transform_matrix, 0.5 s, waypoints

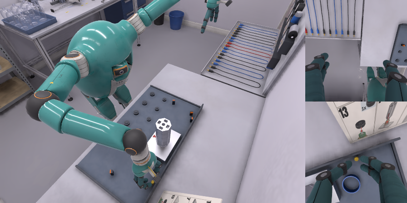R 619 -407 56, 22 -2 -98, -28 -96 -5, 19, tips 0 -18 145, 12 18 146, -12 17 146. L 485 348 301, 0 0 -100, 0 -100 0, 126, tips 0 75 145, 12 -74 147, -12 -74 147. Base. Camera 748 -564 728, -38 54 -76, 83 55 -2
right matrix: 0.935 -0.278 0.218 0.619 -0.282 -0.959 -0.017 -0.407 0.214 -0.046 -0.976 0.056; gripper: 0.019; thumb: 0.000 -0.018 0.145; index: 0.012 0.018 0.146; middle: -0.012 0.017 0.146
left matrix: 1.000 0.001 0.000 0.485 0.001 -1.000 -0.001 0.348 0.000 0.001 -1.000 0.301; gripper: 0.126; thumb: 0.000 0.075 0.145; index: 0.012 -0.074 0.147; middle: -0.012 -0.074 0.147
base: 0.000 0.000 0.000

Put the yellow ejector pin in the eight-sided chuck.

right matrix: 0.935 -0.278 0.221 0.619 -0.283 -0.959 -0.009 -0.405 0.215 -0.054 -0.975 0.034; thumb: 0.000 -0.018 0.146; middle: -0.012 0.018 0.146
left matrix: 1.000 0.001 0.000 0.485 0.001 -1.000 0.000 0.348 0.000 0.000 -1.000 0.301
